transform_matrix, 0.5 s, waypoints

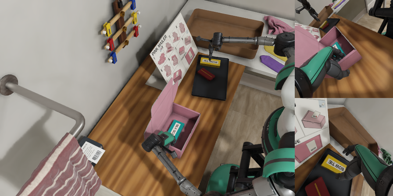R 450 -602 90, 0 0 -100, 13 -99 0, 78, tips 15 0 124, 24 93 125, 7 93 125, -10 40 66, -21 39 60. L 487 95 54, -3 1 -100, 24 97 0, 39, tips 15 -20 124, 21 -73 126, 4 -74 125, -12 -73 121, -27 -76 109. Base. Camera 323 652 1195, 26 -56 -79, -93 -38 -4
right matrix: 0.991 0.131 0.001 0.450 0.131 -0.991 0.004 -0.602 0.001 -0.004 -1.000 0.090; gripper: 0.078; thumb: 0.015 0.000 0.124; index: 0.024 0.093 0.125; middle: 0.007 0.093 0.125; ring: -0.010 0.040 0.066; little: -0.021 0.039 0.060
left matrix: -0.970 0.240 -0.034 0.487 0.240 0.971 0.013 0.095 0.036 0.004 -0.999 0.054; gripper: 0.039; thumb: 0.015 -0.020 0.124; index: 0.021 -0.073 0.126; middle: 0.004 -0.074 0.125; ring: -0.012 -0.073 0.121; little: -0.027 -0.076 0.109
base: 0.000 0.000 0.000

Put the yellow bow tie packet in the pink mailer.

right matrix: 0.993 0.114 -0.002 0.444 0.114 -0.993 0.006 -0.611 -0.002 -0.006 -1.000 0.017; thumb: 0.015 0.001 0.124
left matrix: -0.970 0.240 -0.035 0.487 0.240 0.971 0.013 0.095 0.037 0.004 -0.999 0.054; gripper: 0.038; ring: -0.012 -0.074 0.121; little: -0.028 -0.076 0.110
